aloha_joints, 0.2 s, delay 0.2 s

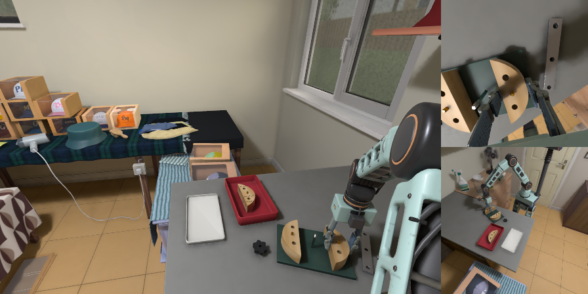R joints 28 33 3 99 -2 48 -13, 490 -219 1010, 0 0 -100, -18 -98 0, 53. Torso joints 437. Base. Camera 11 140 1603, 89 5 -46, 6 -100 0
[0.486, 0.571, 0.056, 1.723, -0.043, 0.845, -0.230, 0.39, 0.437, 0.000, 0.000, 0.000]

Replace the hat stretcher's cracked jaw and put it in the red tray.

[0.486, 0.577, 0.056, 1.718, -0.043, 0.850, -0.230, 0.50, 0.437, 0.000, 0.000, 0.000]
